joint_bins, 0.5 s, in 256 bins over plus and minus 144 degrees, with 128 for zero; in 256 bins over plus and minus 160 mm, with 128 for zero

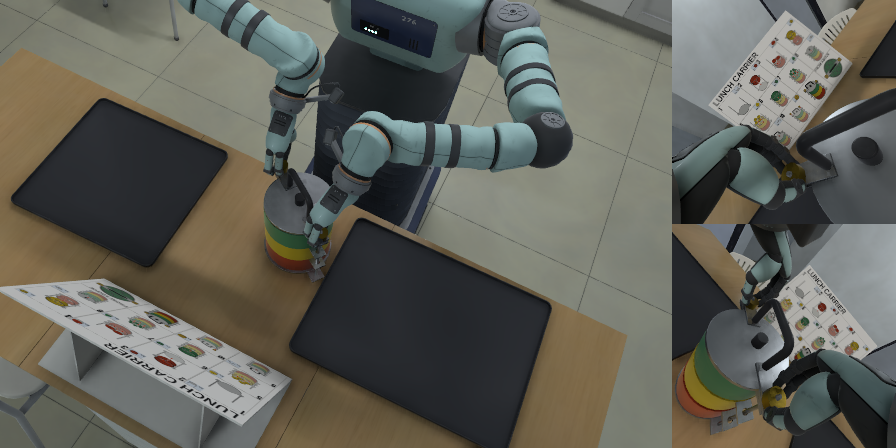R joints 120 58 -88 120 -138 91 -114, 523 -70 182, 0 0 -100, 100 2 0, 19, tips 13 24 104, 20 56 105, 5 55 105. L joints 108 51 -76 96 92 -83 85, 623 60 184, 0 0 -100, -98 22 0, 18, tips 16 -25 104, 20 -56 105, 5 -56 105. Torso joints 136. Base. Camera 1118 222 1125, -48 -13 -87, -40 91 8

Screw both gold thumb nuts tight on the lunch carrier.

128 128 128 128 128 128 128 10 130 138 122 127 123 126 127 123 125 122 130 135 124 136 137 94 3 126 128 128 128 130 127 128 128 128 128 128 128 128
